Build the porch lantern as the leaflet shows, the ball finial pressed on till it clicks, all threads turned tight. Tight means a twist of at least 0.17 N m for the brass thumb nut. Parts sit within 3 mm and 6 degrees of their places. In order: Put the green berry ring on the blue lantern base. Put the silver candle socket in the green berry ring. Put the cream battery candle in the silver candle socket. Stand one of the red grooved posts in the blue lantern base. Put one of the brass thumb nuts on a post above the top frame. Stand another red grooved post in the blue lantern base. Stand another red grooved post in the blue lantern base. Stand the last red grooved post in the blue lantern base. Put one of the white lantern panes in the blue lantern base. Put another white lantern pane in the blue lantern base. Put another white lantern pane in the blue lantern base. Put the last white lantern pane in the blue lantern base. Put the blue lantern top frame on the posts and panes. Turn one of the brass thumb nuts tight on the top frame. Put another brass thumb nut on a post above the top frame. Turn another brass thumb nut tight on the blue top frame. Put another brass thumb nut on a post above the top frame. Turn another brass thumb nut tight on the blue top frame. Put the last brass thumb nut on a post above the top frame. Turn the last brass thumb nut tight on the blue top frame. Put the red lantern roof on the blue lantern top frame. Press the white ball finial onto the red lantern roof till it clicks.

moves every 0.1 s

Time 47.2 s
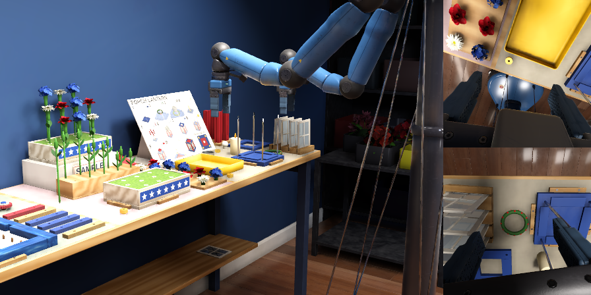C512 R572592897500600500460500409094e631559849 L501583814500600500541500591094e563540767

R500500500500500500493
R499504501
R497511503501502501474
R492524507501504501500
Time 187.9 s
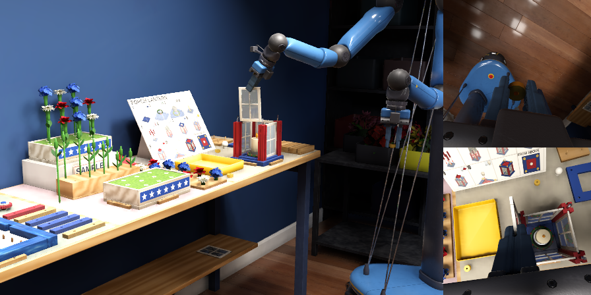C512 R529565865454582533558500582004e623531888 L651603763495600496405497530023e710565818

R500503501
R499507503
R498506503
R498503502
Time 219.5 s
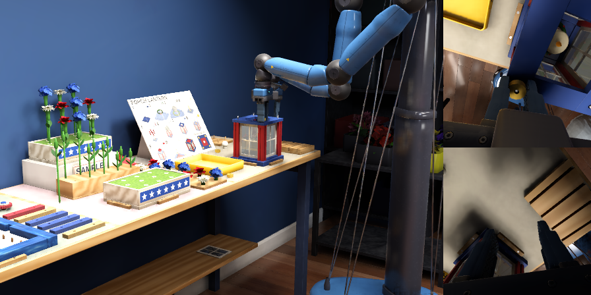C512 R555603926495600503594504534055e626565887 L543595856500600500545500589023e611542814

L500500500500557500500
L500500500500557500500
L500500500500557500500
L500500500500557500500
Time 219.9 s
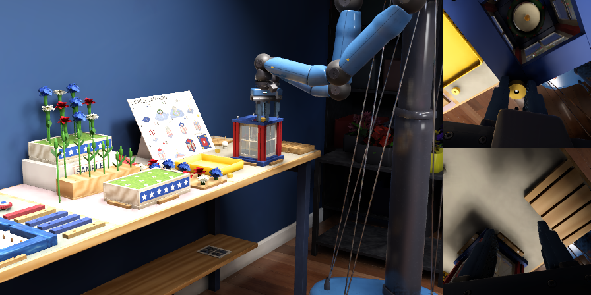C512 R555603926495600503594504534055e626565887 L543595856500600500599500512023e611542814

L500500500500557500500
L500500500500557500500
L500500500500557500500
L500500500500557500500
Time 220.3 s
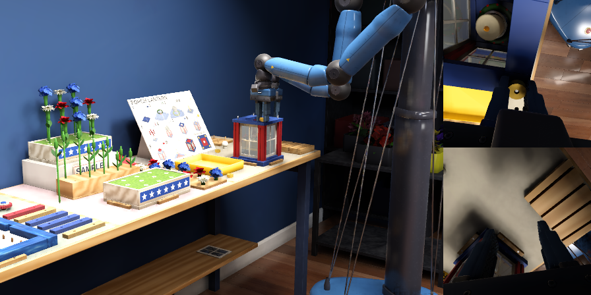C512 R555603926495600503594504534055e626565887 L543595856500600500573500432023e611542814

L500500500500558500500
L500500500500554500500
L500500500500533500500
L500500500500511500500
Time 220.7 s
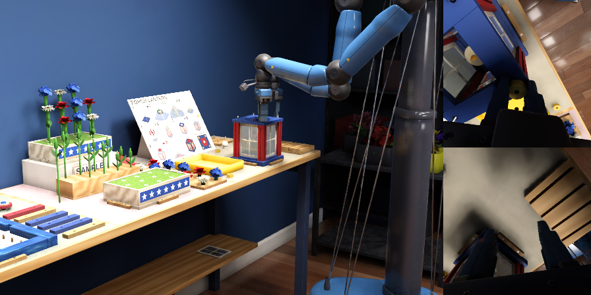C512 R555603926495600503594504534055e626565887 L543595856500600500520500402023e611542814

hold
hold
L500500500500500500510
L500500500500500500508
hold
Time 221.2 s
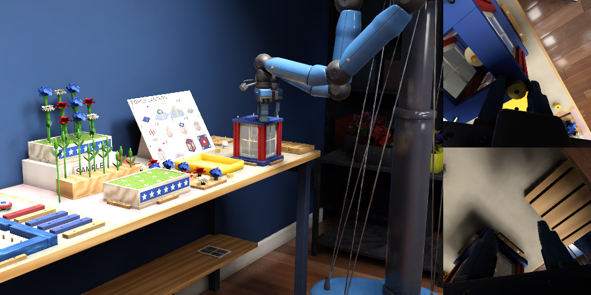C512 R555603926495600503594504534055e626565887 L543595856500600500519500402033e611542814

hold
L500499500500487500500
L500499500500464500500
L501499500500448500500
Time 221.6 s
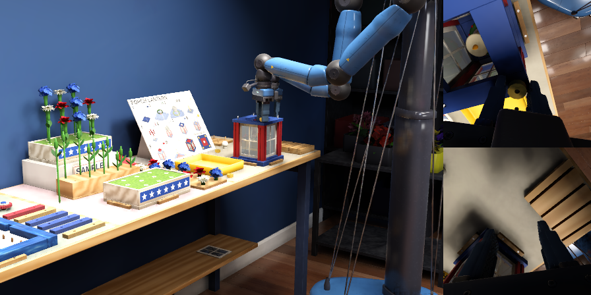C512 R555603926495600503594504534055e626565887 L543595856500600500553500415031e611542814

L501500500500443500500
L500500500500443500500
L500500500500443500500
L500500500500443500500
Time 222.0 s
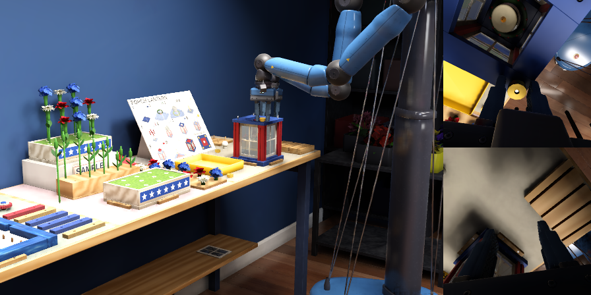C512 R555603926495600503594504534055e626565887 L543595856500600500599500486031e611542814

L500500500500443500500
L500499500500443500500
L500499500500443500500
L500500500500443500500
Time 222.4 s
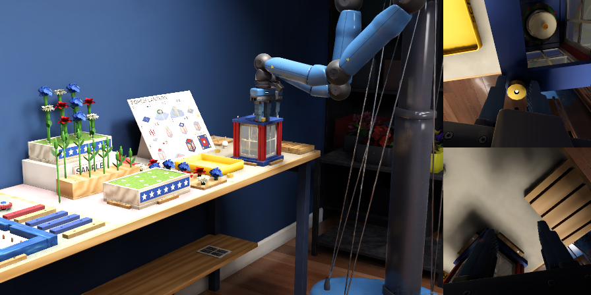C512 R555603926495600503594504534055e626565887 L543595856500600500575500567031e611542814

L500500500500443500500
L501500500500443500500
L501500499500443500500
L500500499500443500500
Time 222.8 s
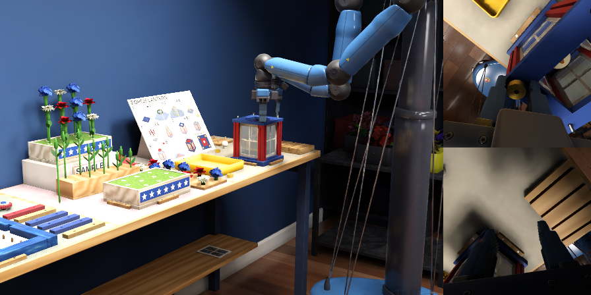C512 R555603926495600503594504534055e626565887 L543595856500600500497500600031e611542814

L500499500500443500500
L500499500500443500500
L500500500500443500500
L500500500500443500500
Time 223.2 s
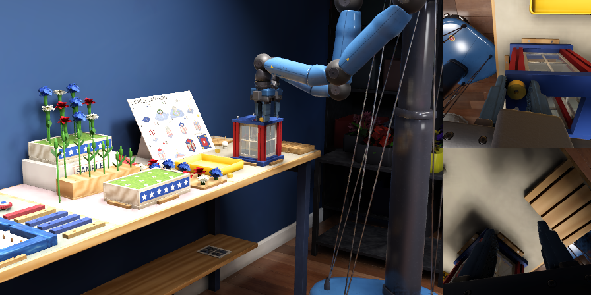C512 R555603926495600503594504534055e626565887 L543595856501600500422501562031e610542814

L500500500500443501500
L500499500500443501500
L501500500500443500500
L501500500500442500500
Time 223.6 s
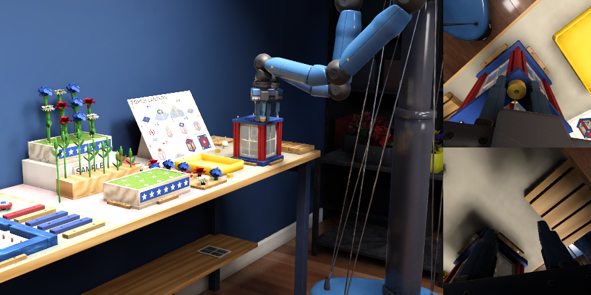C512 R555603926495600503594504534055e626565887 L543595856500600500402500480031e611542814

L500500500500442500500
L500500500500456500469
L500499500500479500500
hold
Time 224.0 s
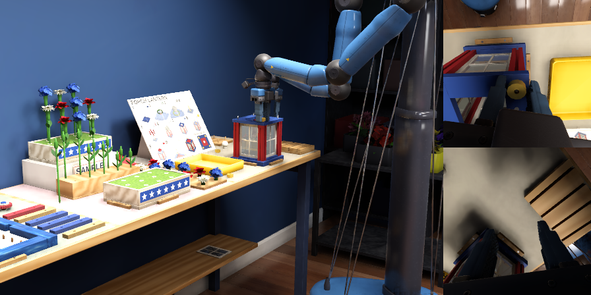C512 R554603926495600503594504534055e626565887 L543595856500600500425500434031e611542814

hold
hold
hold
L500500500500513500500
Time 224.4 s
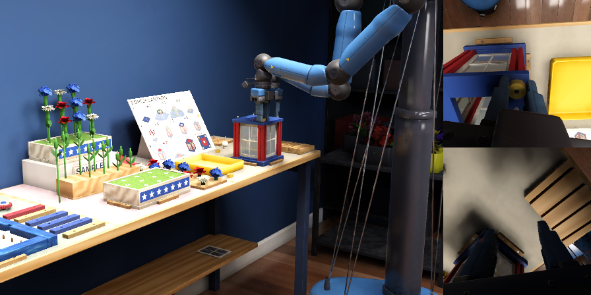C512 R555603926495600503594504534055e626565887 L543595856500600500425500434023e611542814

L500500500500537500500
L500500500500552500500
L500500500500556500500
L500500500500557500500
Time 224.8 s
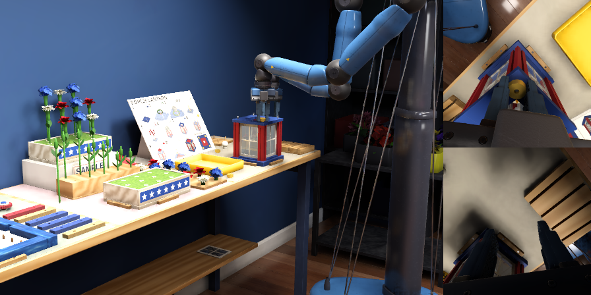C512 R555603926495600503594504534055e626565887 L543595856500600500400500508023e611542814

L500500500500557500500
L500500500500557500500
L500500500500558500500
L500500500500558500500
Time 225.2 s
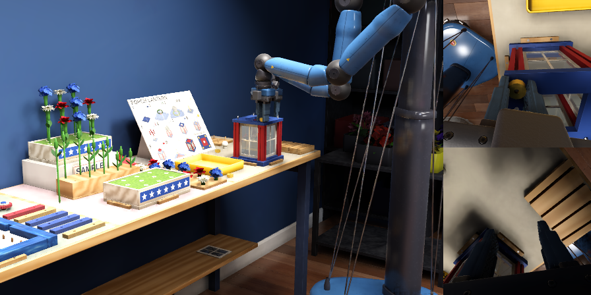C512 R555603926495600503594504534055e626565887 L543595856500600500433500575023e611542814

L500500500500557500500
L500500500500557500500
L500500500500557499500
L500500500500557499500
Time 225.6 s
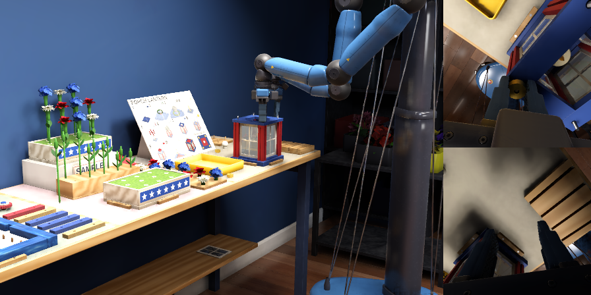C512 R555603926495600503594504534055e626565887 L543595856500600500514500599023e611542814

L500500500500557500500
L500500500500557500500
L500500500500557500500
L500500500500557500500
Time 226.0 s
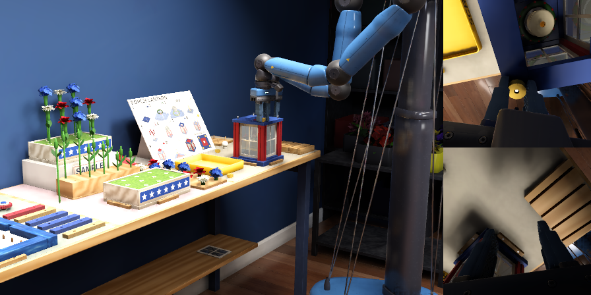C512 R555603926495600503594504534055e626565887 L543595856500600500590500543023e611542814

L500500500500557500500
L500500500500557500500
L500500500500558500500
L500500500500558500500
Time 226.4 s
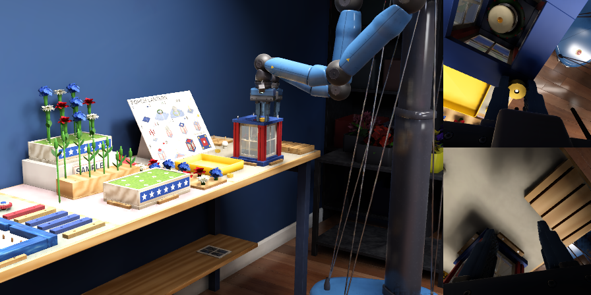C512 R555603926495600503594504534055e626565887 L543595856500600500591500458023e611542814

L500500500500557500500
L500500500500557500500
L500500500500557500500
L500500500500544500510
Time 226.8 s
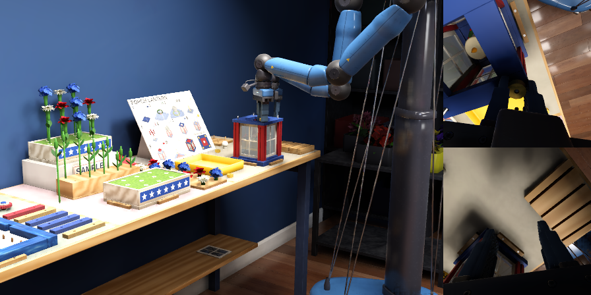C512 R555603926495600503594504534055e626565887 L543595856500600500530500404023e611542814

L500500500500521500507
hold
hold
hold
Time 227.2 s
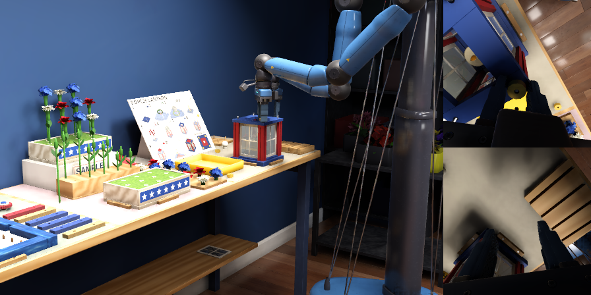C512 R555603926495600503594504534055e626565887 L543595856500600500519500402030e611542814

hold
L501500500500487500500
L501500500500464500500
L500500500500448500500
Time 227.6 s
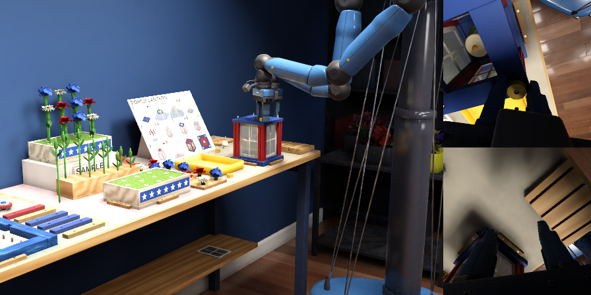C512 R555603926495600503594504534055e626565887 L543596856500600500553500415030e611542814

L500499500500444500500
L500499500500443500500
L500500500500443500500
L500500500500443500500
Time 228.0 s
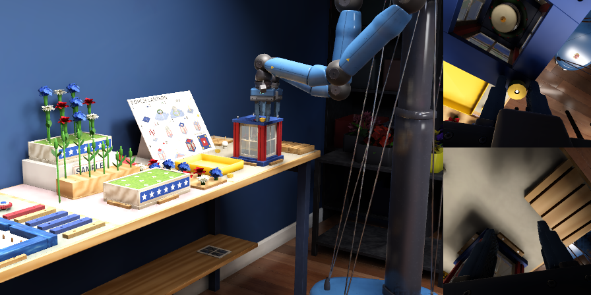C512 R555603926495600503594504534055e626565887 L543596856500600500599500486030e611542814

L500500500500443500500
L501500500500443500500
L501499500500443500500
L500499500500443500500
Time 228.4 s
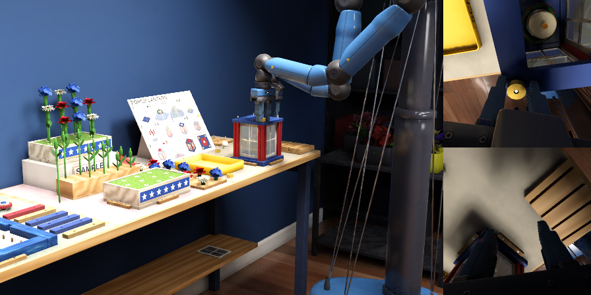C512 R555603926495600503594504534055e626565887 L543595856500600500575500566030e611542814

L500500500500442500500
L500500500500443500500
L500500500500443500500
L500500500500443500500
